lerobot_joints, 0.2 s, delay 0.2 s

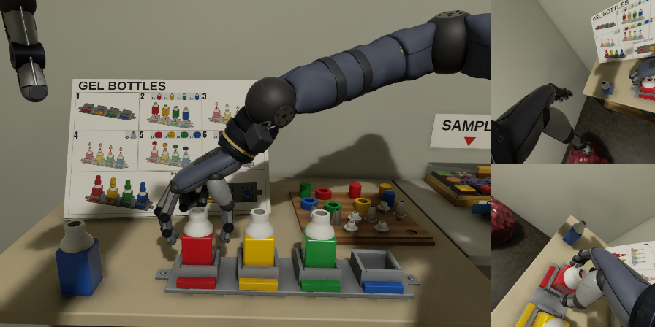R joints 96 27 -109 93 75 -41 36, 586 -16 73, -2 1 -100, 76 65 -1, 62, tips 15 8 124, 24 85 125, 6 85 125, -10 40 65, -22 39 59. L joints 101 53 -67 110 76 -97 53, 523 227 323, 0 0 -100, -100 0 0, 96, tips 15 12 123, 21 -106 124, 4 -106 125, -13 -107 122, -28 -104 102. Torso joints 585. Base. Camera 201 323 351, 62 -72 -31, -75 -66 2
{"right_j1.pos": 96.5, "right_j2.pos": 27.0, "right_j3.pos": -108.8, "right_j4.pos": 92.9, "right_j5.pos": 74.8, "right_j6.pos": -41.2, "right_j7.pos": 35.9, "right_grip.pos": 65, "right_thumb_x.pos": 14.8, "right_thumb_y.pos": 8.0, "right_thumb_z.pos": 124.4, "right_index_x.pos": 24.0, "right_index_y.pos": 85.5, "right_index_z.pos": 125.3, "right_middle_x.pos": 6.0, "right_middle_y.pos": 85.1, "right_middle_z.pos": 125.0, "right_ring_x.pos": -9.8, "right_ring_y.pos": 40.1, "right_ring_z.pos": 65.4, "right_little_x.pos": -21.7, "right_little_y.pos": 39.1, "right_little_z.pos": 58.8, "left_j1.pos": 101.0, "left_j2.pos": 53.0, "left_j3.pos": -67.1, "left_j4.pos": 110.3, "left_j5.pos": 76.1, "left_j6.pos": -96.7, "left_j7.pos": 53.4, "left_grip.pos": 100, "left_thumb_x.pos": 15.1, "left_thumb_y.pos": 12.0, "left_thumb_z.pos": 123.1, "left_index_x.pos": 21.1, "left_index_y.pos": -105.7, "left_index_z.pos": 124.2, "left_middle_x.pos": 4.0, "left_middle_y.pos": -106.2, "left_middle_z.pos": 125.3, "left_ring_x.pos": -12.5, "left_ring_y.pos": -106.9, "left_ring_z.pos": 121.5, "left_little_x.pos": -28.1, "left_little_y.pos": -104.4, "left_little_z.pos": 102.2, "t1.pos": 584.6, "forward.pos": 0.0, "left.pos": 0.0, "turn_left.pos": 0.0}

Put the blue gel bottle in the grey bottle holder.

{"right_j1.pos": 100.4, "right_j2.pos": 23.9, "right_j3.pos": -106.0, "right_j4.pos": 88.7, "right_j5.pos": 83.0, "right_j6.pos": -44.9, "right_j7.pos": 30.3, "right_grip.pos": 65, "right_thumb_x.pos": 15.1, "right_thumb_y.pos": 7.3, "right_thumb_z.pos": 124.4, "right_index_x.pos": 23.9, "right_index_y.pos": 85.5, "right_index_z.pos": 125.2, "right_middle_x.pos": 5.9, "right_middle_y.pos": 85.2, "right_middle_z.pos": 124.9, "right_ring_x.pos": -9.8, "right_ring_y.pos": 40.1, "right_ring_z.pos": 65.8, "right_little_x.pos": -21.1, "right_little_y.pos": 39.2, "right_little_z.pos": 59.5, "left_j1.pos": 100.7, "left_j2.pos": 53.3, "left_j3.pos": -67.2, "left_j4.pos": 110.5, "left_j5.pos": 76.0, "left_j6.pos": -96.4, "left_j7.pos": 53.4, "left_grip.pos": 100, "left_thumb_x.pos": 15.1, "left_thumb_y.pos": 12.0, "left_thumb_z.pos": 123.1, "left_index_x.pos": 21.1, "left_index_y.pos": -105.7, "left_index_z.pos": 124.2, "left_middle_x.pos": 4.0, "left_middle_y.pos": -106.2, "left_middle_z.pos": 125.3, "left_ring_x.pos": -12.5, "left_ring_y.pos": -106.9, "left_ring_z.pos": 121.5, "left_little_x.pos": -28.1, "left_little_y.pos": -104.4, "left_little_z.pos": 102.2, "t1.pos": 586.7, "forward.pos": 0.0, "left.pos": 0.0, "turn_left.pos": 0.0}
